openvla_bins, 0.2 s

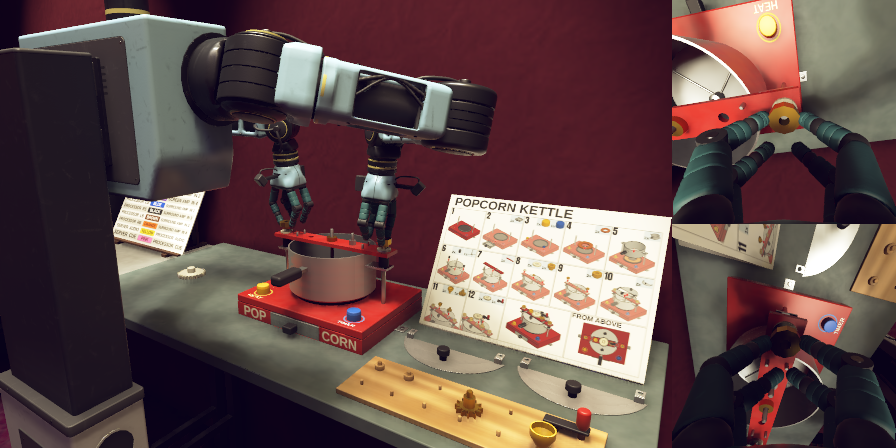R 85 25 1034, -6 96 28, -37 24 -90, 24, tips 19 -19 131, 19 22 131, -19 10 127, -19 -8 127. L -107 -13 1191, 7 95 31, -71 -17 69, 26, tips 19 21 131, 19 -21 131, -19 -18 130, -19 16 130. Base. Camera 1301, -1 -97 -25

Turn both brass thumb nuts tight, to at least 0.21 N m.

130 127 131 128 185 143 22 128 128 128 128 129 128 128 128 129 128 127 128 130 129 124 129 186 143 22 128 124 126 128 135 124 128 135 125 128 122 124 128 128 128
